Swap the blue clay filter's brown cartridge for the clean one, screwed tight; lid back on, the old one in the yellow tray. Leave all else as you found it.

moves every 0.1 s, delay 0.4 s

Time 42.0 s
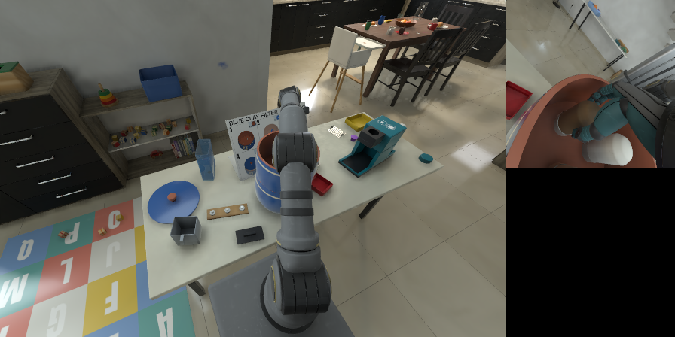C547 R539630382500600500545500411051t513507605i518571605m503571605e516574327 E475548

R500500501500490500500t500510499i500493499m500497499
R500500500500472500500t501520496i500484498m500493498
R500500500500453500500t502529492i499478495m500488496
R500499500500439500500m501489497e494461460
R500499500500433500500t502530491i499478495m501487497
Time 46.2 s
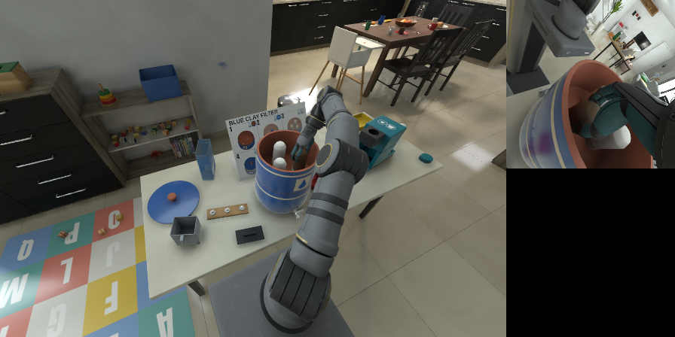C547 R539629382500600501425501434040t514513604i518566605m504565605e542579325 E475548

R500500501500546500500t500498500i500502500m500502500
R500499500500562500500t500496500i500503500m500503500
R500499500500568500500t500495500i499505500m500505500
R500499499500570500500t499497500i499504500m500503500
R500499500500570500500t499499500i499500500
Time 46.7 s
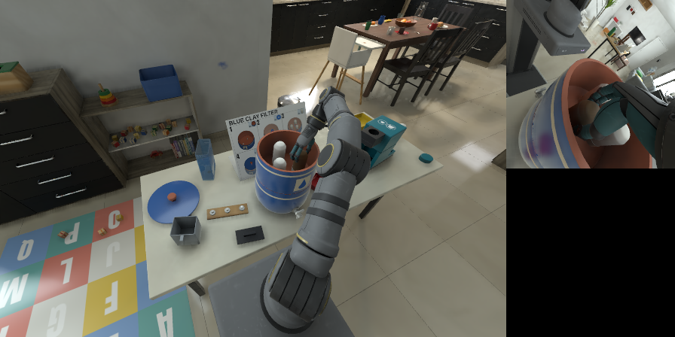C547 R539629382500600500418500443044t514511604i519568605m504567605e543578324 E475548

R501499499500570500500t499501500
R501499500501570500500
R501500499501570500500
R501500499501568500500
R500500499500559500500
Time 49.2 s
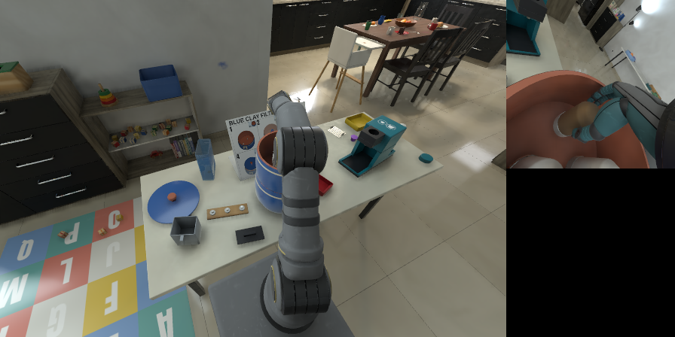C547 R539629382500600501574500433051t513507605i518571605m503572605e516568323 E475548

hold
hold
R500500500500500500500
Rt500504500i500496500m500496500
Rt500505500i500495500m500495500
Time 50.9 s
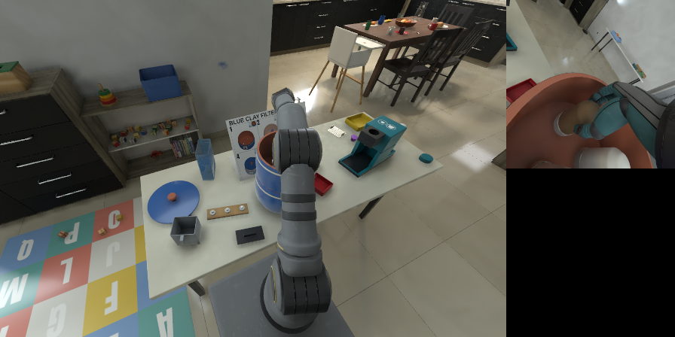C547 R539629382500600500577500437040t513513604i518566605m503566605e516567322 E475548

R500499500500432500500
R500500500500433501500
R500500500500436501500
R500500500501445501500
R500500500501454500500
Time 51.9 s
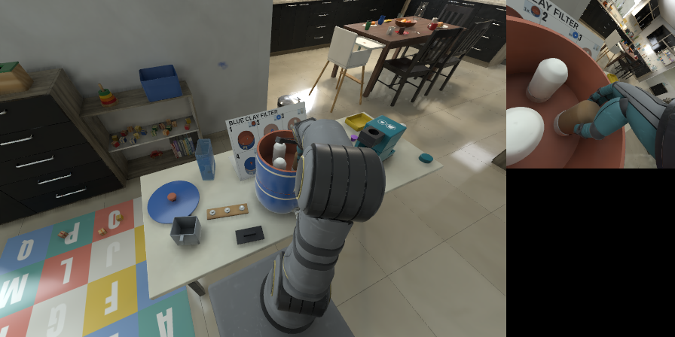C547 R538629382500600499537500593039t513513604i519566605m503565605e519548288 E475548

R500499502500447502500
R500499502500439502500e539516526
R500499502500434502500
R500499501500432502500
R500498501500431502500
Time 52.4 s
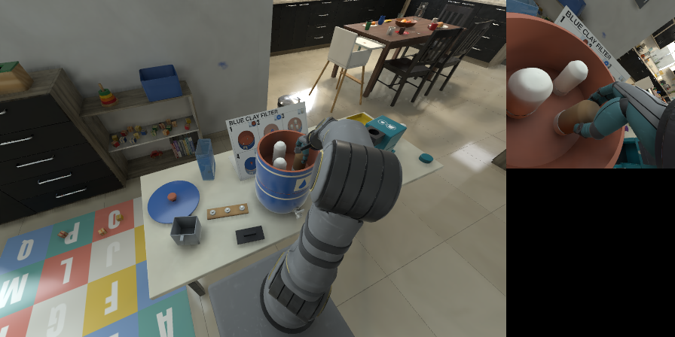C547 R539629382502600499478501598039t514514604i519566605m503565605e525548289 E475548

R500498501499431502500
R500497501499431501500
R500497501499431501500
R500496501499432501500
R500498501498439501500
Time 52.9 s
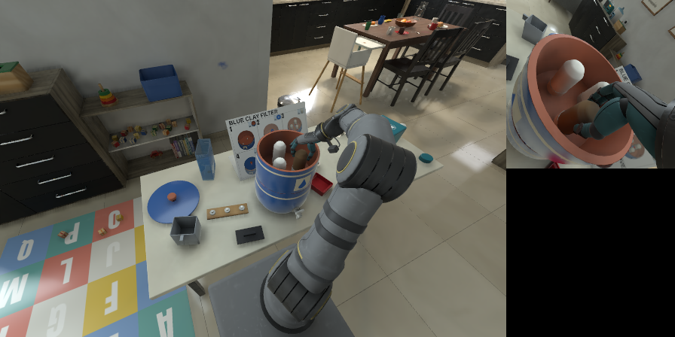C547 R539629382501600501407501536039t514513604i519565605m503565605e541557302 E475548

R500499500498459500500
hold
hold
hold
hold
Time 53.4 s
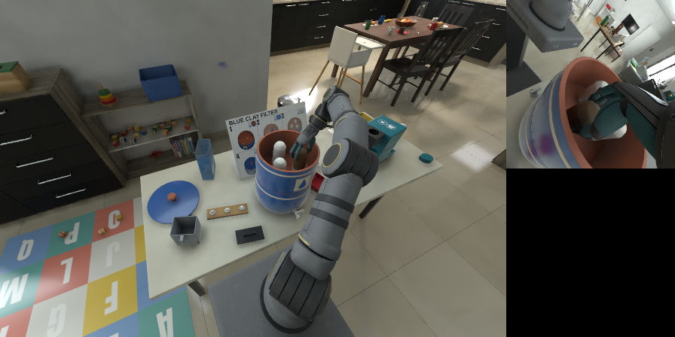C547 R539628382500600501418501443039t514513604i519565605m503565605e544576322 E475548

R499493500500509500500
R500487500500519500500
R500477500500528500500
R500470500500532500500
R500459500500535501500
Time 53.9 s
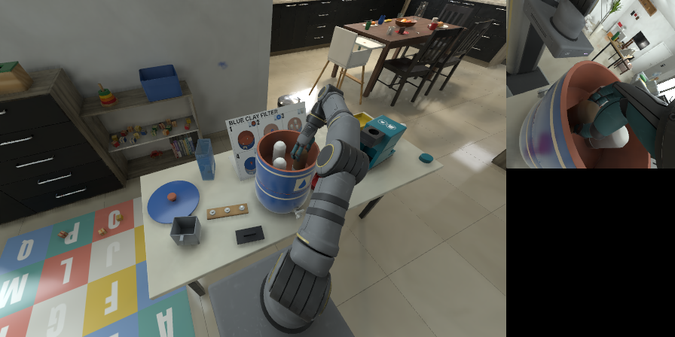C547 R539628382500600500424500435039t514513604i519565605m503565605e543580325 E475548

R500451500500536501500
R500446500500537500500
R500446500500536500500
R500450500500533500500
R500457500500529501500
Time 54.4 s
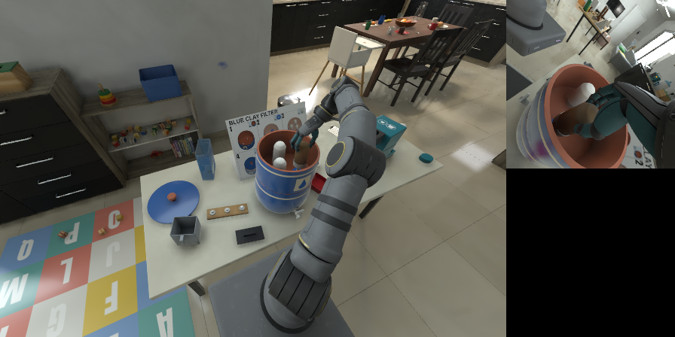C547 R539614382500600500403500478039t513513604i519564605m503566606e544569316 E475548

R499471500500519501500
hold
R499496500500503500500
hold
hold
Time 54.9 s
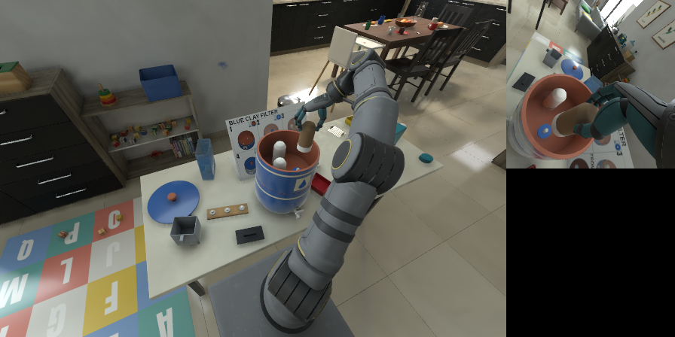C547 R539595382500600500402500521039t513513604i519564605m503566606e541561308 E475548

hold
B500499500
B500495500
B501489500
B501483500
B501478500
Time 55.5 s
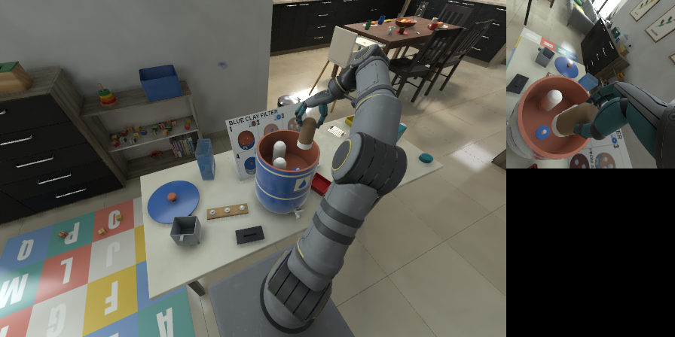C547 R539593382500600500404500526039t513513604i519564605m503566606e540559306 E475548

R501499501 B501472500
B502466500
B502461500
R501500501 B503456499
B503452499
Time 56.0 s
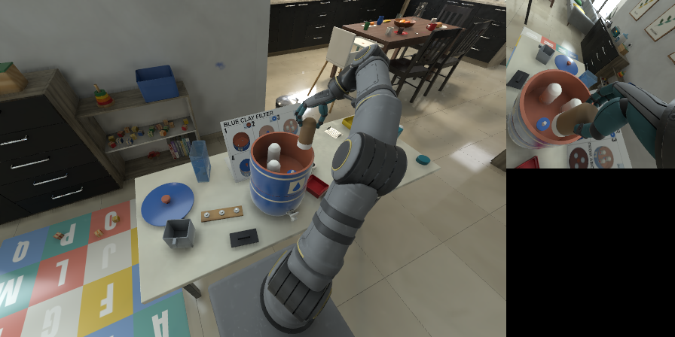C547 R539593382500600500404500526039t513513604i519564605m503566606e539559305 E475548

B503447500
B503443500
B503439500
B503436500
B504433500
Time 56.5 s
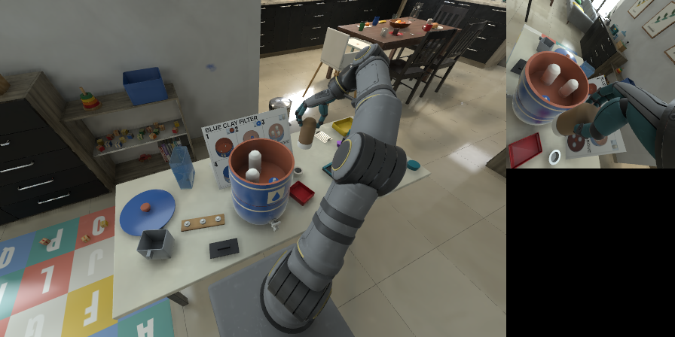C547 R539593382500600500404500526039t513513604i519564605m503566606e538559304 E475548

B504430499
B504428499
B504427500
B504425500
B504424500
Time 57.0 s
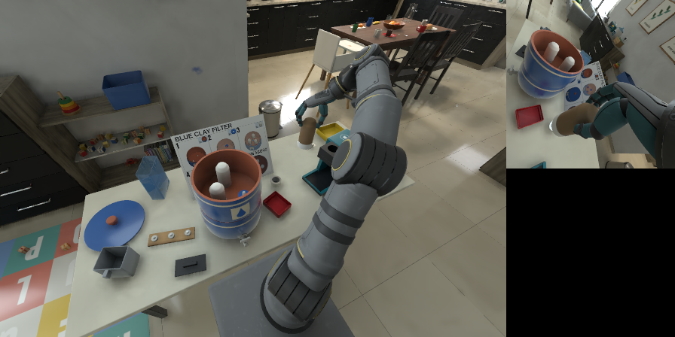C547 R539593382500600500404500526039t513513604i519564605m503566606e537559304 E475548

B504424499
B504424499
B504424500
B504425500
B504427500
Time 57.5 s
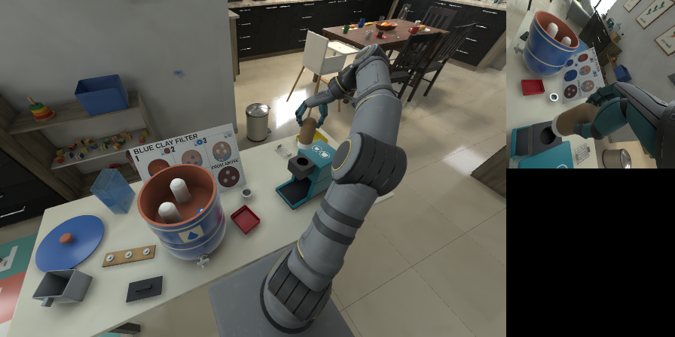C547 R539593382500600500404500526039t513513604i519564605m503566606e537559304 E475548

B504428499
B504430499
B504433500
B504437500
B503441500
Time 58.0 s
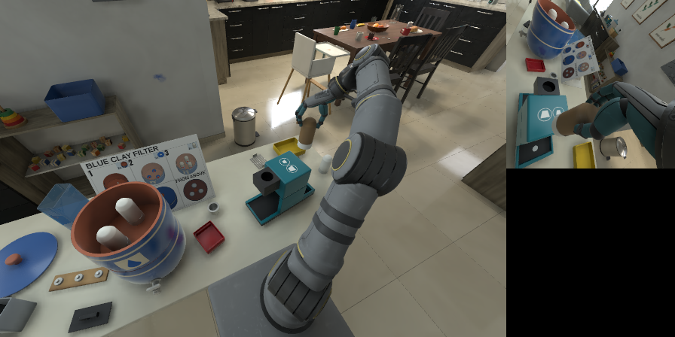C547 R539593382500600500404500526039t513513604i519564605m503566606e537559304 E475548

B503444500
B503448500
B503452499
B502457499
B502463500
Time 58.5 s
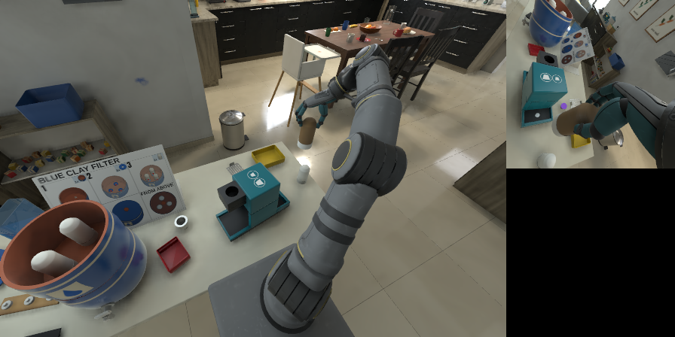C547 R539593382500600500404500526039t513513604i519564605m503566606e538559304 E475548

B502468500
B501473500
B501479500
B501485500
B501490500
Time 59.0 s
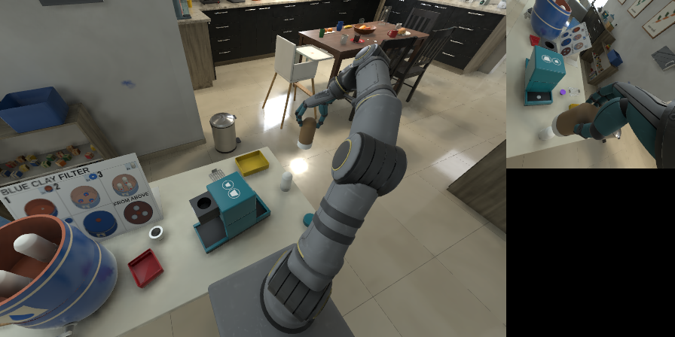C547 R539593382500600500404500526039t513513604i519564605m503566606e538559305 E475548

hold
hold
hold
hold
hold
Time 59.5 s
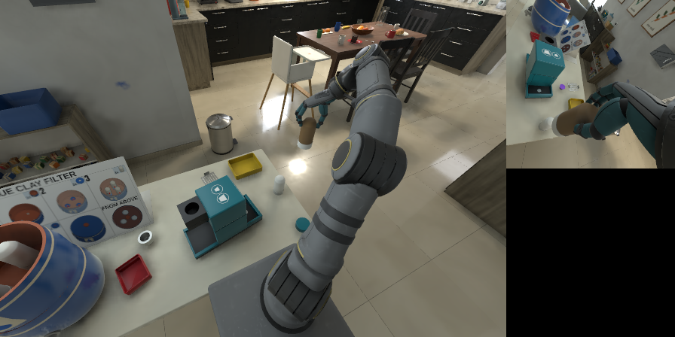C547 R539593382500600500404500526039t513513604i519564605m503566606e540559305 E475548

R496505504500505500500t503530491i497481495
R490511509500511500500
R481521516500516500500
R474530521500518500500
R468538527500520500500
R464543530500521499500
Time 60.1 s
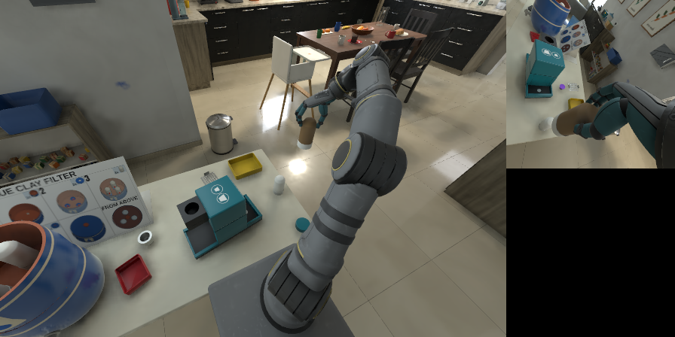C547 R539594383500600500404500527039t514513604i519564605m503566606e540559306 E475548

R460546532501522499500t500530491i500482496
R459547532501522500500
R458547532501523500500
R458547531501524500500
R457547530501524500500
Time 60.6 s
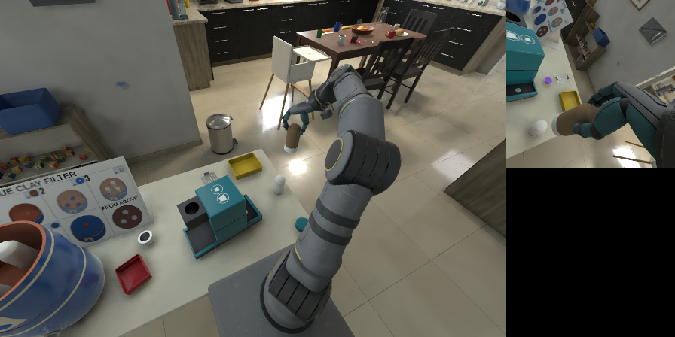C547 R528607392500600499414500552039t515513604i516564605m503566606e536557305 E475548

R457547530501523500500
R457548530501522500500
R456548529501522499500
R456547529501521499500
R456546527501520499500
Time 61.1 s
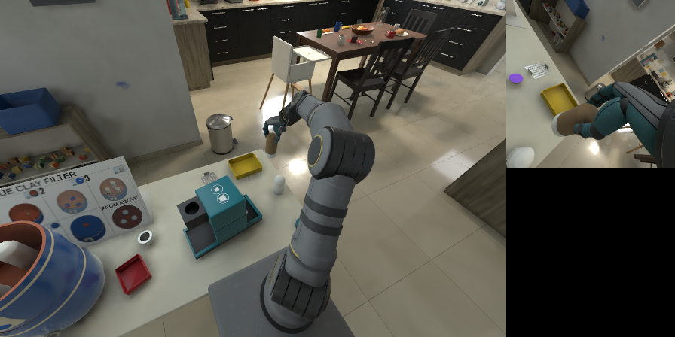C547 R510627405500600499437500577039t514513604i517564605m503566606e530560312 E475548

R459543526501519500500
R463538522501517500500
R475525515501512500500t500530491m502487497
R487512507
hold
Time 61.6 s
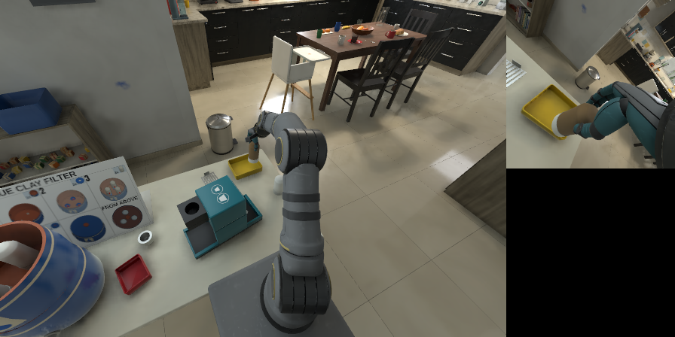C547 R492648417500600499464501593039t514513604i517564605m503566606e515569324 E475548

hold
hold
R500499500
hold
hold
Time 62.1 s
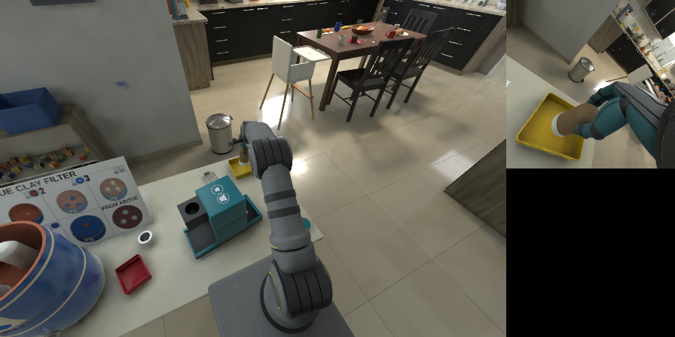C547 R482658423499600499479500598039t513513604i517565605m504566606e504578328 E475548

R501499499
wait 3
R498511500501500498500
R497522501502500497500
R496529500502500496500
R498526500502500496500
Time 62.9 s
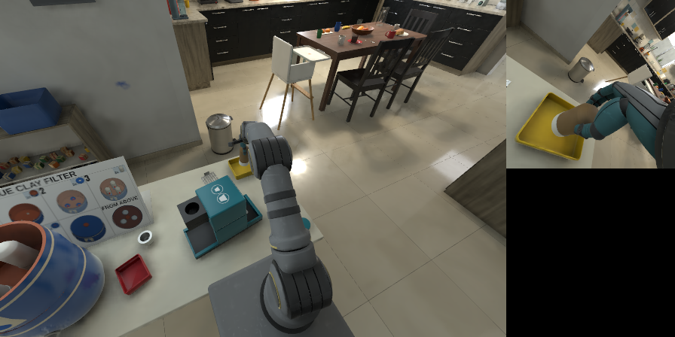C547 R482658423500600500479500598039t513513604i517565605m504566606e503578328 E475548

R499521500502500496500
R499516500502500496500
R500511500
R500508499
hold
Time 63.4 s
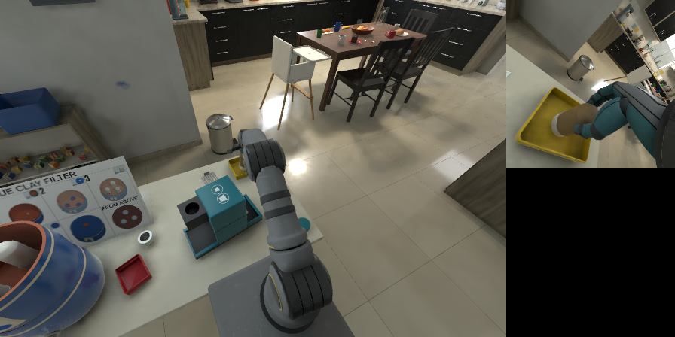C547 R482668423504600502479499598039t513513604i517565605m504566606e500582330 E475548

hold
R501503500
hold
hold
R500500500500500500500
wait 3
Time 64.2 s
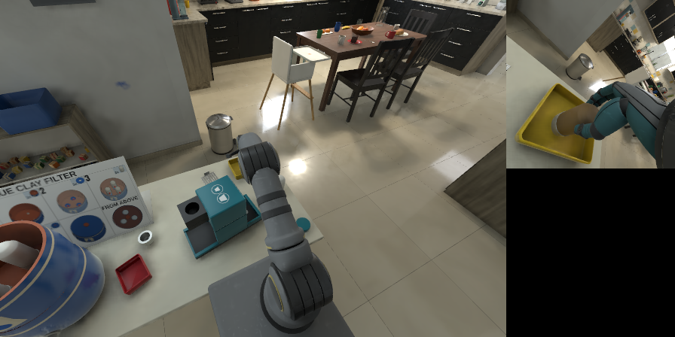C547 R481671423507600504479498598039t513513604i517565605m504566606e498585330 E475548

R500499500
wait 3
Rt502528492i500483496m500487496
R501502500t501514498i500492499m500494499
R501503500500501500500t500499500i499500500m501500500
Ri499501500m501501500
R501503500500502500500t500499500i499502500m501502500
Rt500499500i500502500m500502500
R501500500500502500500t500497500i500503500m500503500
R501493500499501501500t500491500i500510500m500508500
R502483500498501502500m499507499
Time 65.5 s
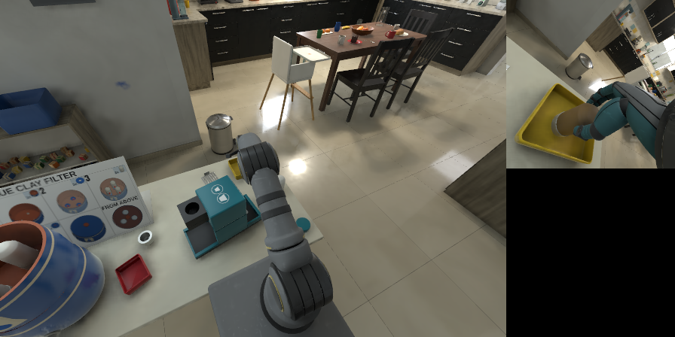C547 R481672423507600504480498598043t512511604i517566605m504568606e497585330 E475548

R504469498498503504500t500495500i500506500
R509460494498505504500i501501500
R523464483498507505500
R539473472498507504500
R551484463499507503500m500499500
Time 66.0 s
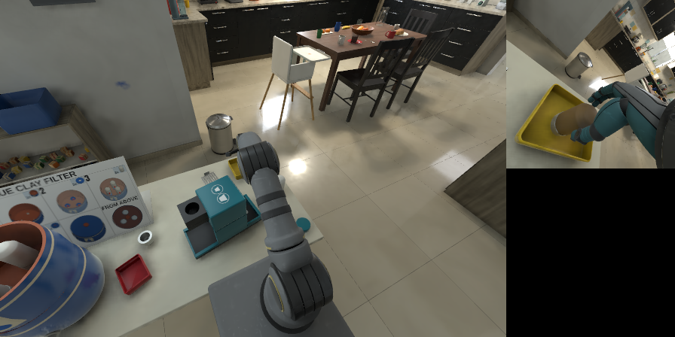C547 R482669423506600503482499598060t512503605i517576605m504575606e497584330 E475548

R555489459499507501500
R555493457499508500500
R555494456499508500500
R554495454499508500500
R553496454500507500500
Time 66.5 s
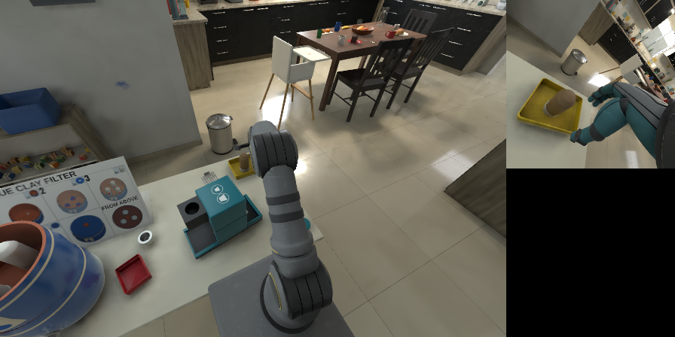C547 R495657414500600501492499600061t512503604i518576605m503576605e504570322 E475548

R547502458500506500500
R539508465499506500500
R525509477
hold
hold
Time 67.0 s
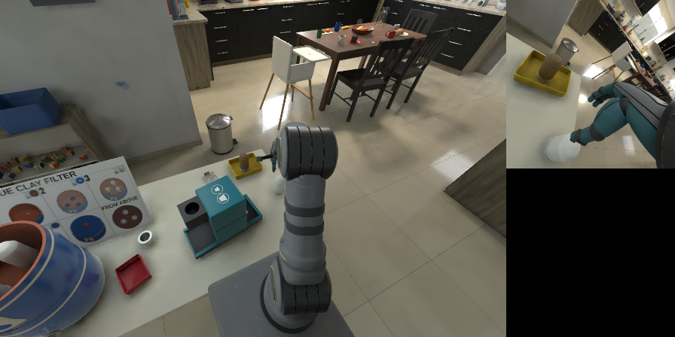C547 R518654395500600501503499600060t512503604i518576605m503575605e516557310 E475548

hold
hold
hold
hold
hold
R501501501
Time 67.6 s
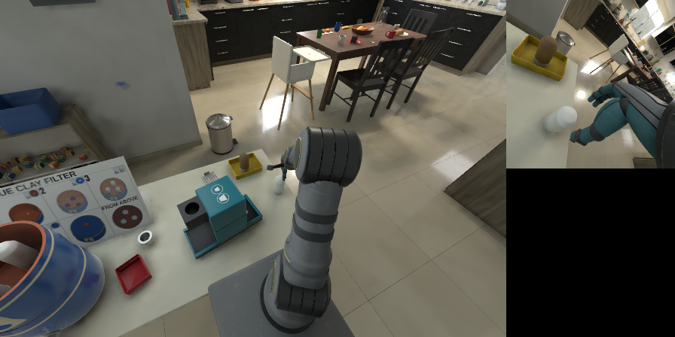C547 R526657387500600500507500600060t512503604i518576605m503575605e522554305 E475548

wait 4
R495513504
R491527507
R491537506
R495537504
R499530501
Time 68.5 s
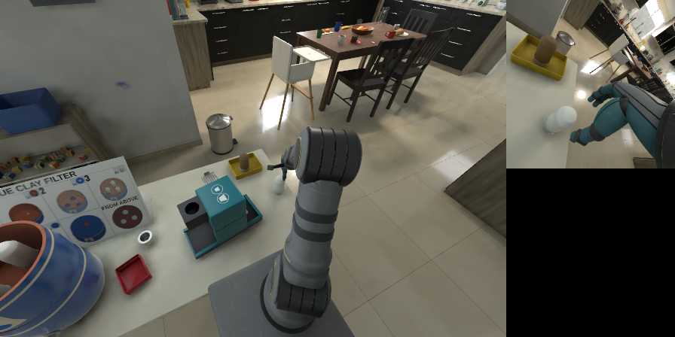C547 R526657387500600500507500600060t512503604i518576605m503575605e522555306 E475548

R500523500
R500513500
R500506500
hold
hold
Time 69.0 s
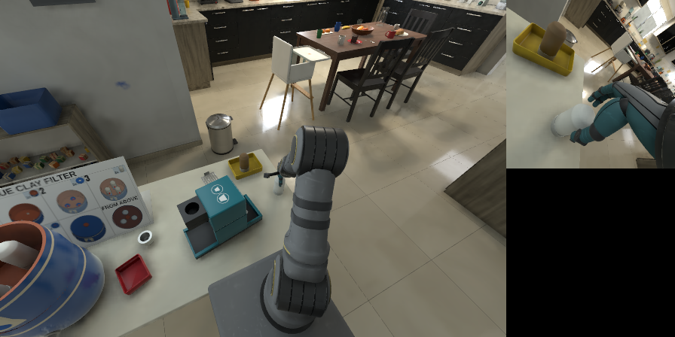C547 R524671389500600500507500600060t512503604i518576605m503575605e523561315 E475548

hold
Rt500505500i500495500m500495500
hold
Rt500505500i500495500m500495500
Rt500505500i500495500m500495500
Rt500504500i500495500m500495500
Rt500504500i500495500m500495500
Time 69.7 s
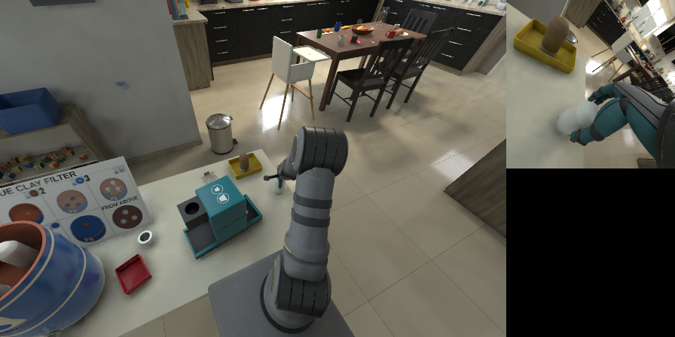C547 R524673389500600500507500600059t512503604i518575605m503575605e524563317 E475548

Rt500504500i500495500m500495500
Rt500499500i499500500m500495500
Rt501510499i499494499m500497499
Rt502522496i499487498m500495498
Rt502532492i500481496m501492497
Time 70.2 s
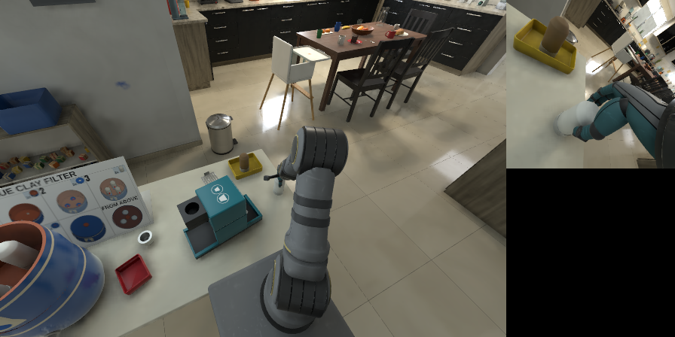C547 R524673389500600500507500600044t513510604i518567605m503567605e524563317 E475548

Rm501491498
R500496501500496500500t502530491i499479495m501488497
R499489500500488500500t503530492i499479495
R499477500500481500500
R500465500500476500500
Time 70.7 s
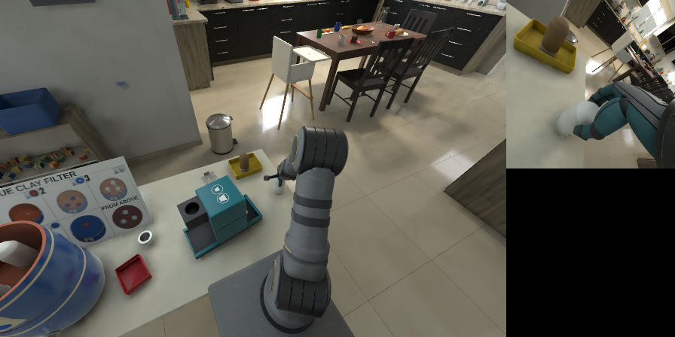C547 R524673389500600500507500600040t513512604i518565605m503565605e524563317 E475548

R502454500500473500500
R506446499501470500500
R511441498501468500500
R515439496501467500500
R517438495500467501500
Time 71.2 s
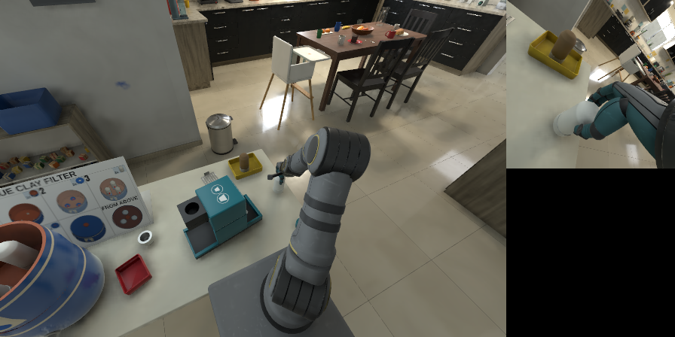C547 R523668389500600499489501599040t513512605i519565605m504565605e533561312 E475548

R518439494500466501500
R518440493500466501500
R518441493500465501500
R518441492500466501500
R518442492500467501500
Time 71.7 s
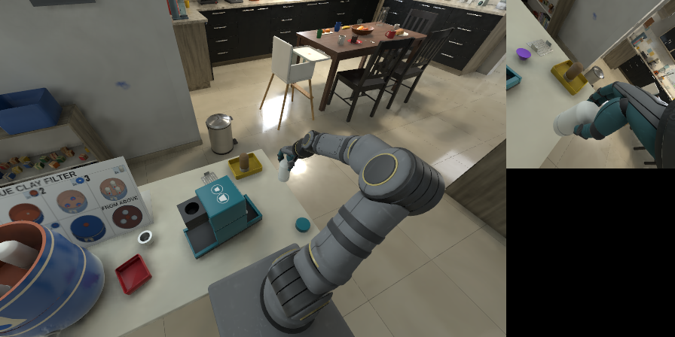C547 R528641387501600500443501582040t513512605i519565605m504564605e555563296 E475548

R517442492499468500500
R517442492499469500500
R515445493499471500500
R514450494499474500500
R510462495499479500500
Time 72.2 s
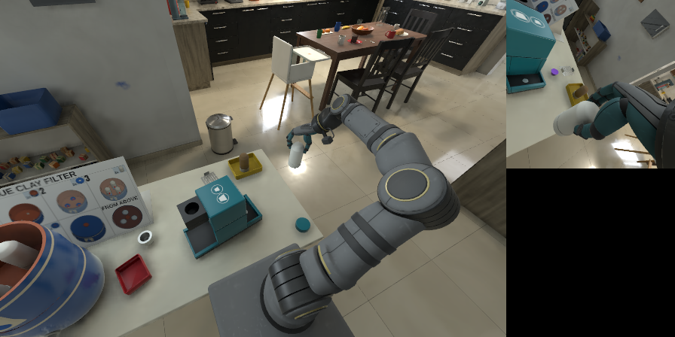C547 R535619384500600501413500549040t513512605i519565605m504564605e560567296 E475548

R506478497
hold
hold
R499499500
hold
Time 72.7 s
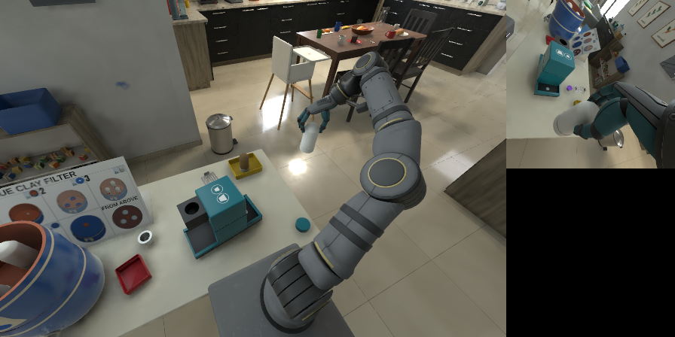C547 R542597381500600501401500511040t513512605i519565605m504564605e557571307 E475548

hold
R499499500
hold
R498499499
hold
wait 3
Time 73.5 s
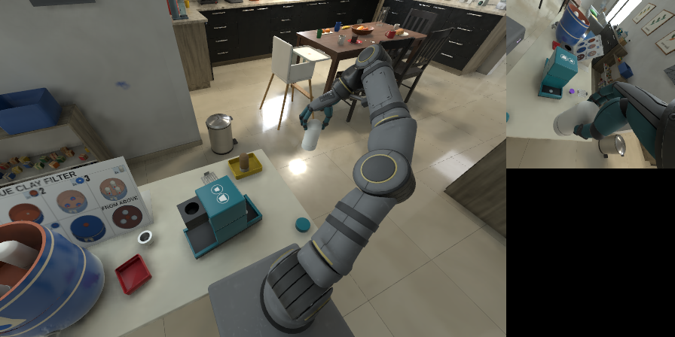C547 R542595381500600500400500506040t513512605i519565605m504564605e556572309 E475548

B500501500
B500505500
B499511500
B499517500
B499523500
B499529500
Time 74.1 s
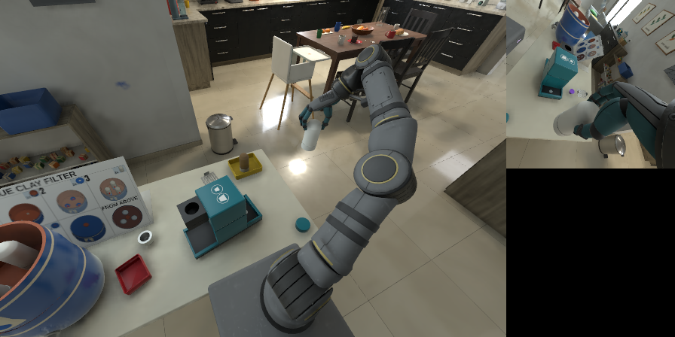C547 R542595380500600500400500506040t513512605i519565605m504564605e556572309 E475548

B498534500
B498539500
Rt504531491m500489497 B498544500
B497549501
B497553501
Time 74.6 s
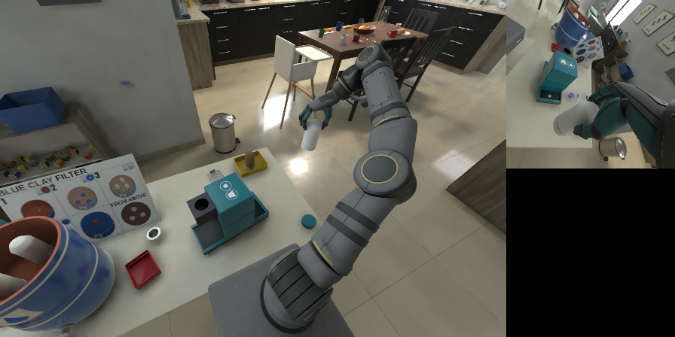C547 R542595380500600500400500506040t513512605i519565605m504564605e555572309 E475548

B497557500
B497561500
B497565500
B497568500
B496571500
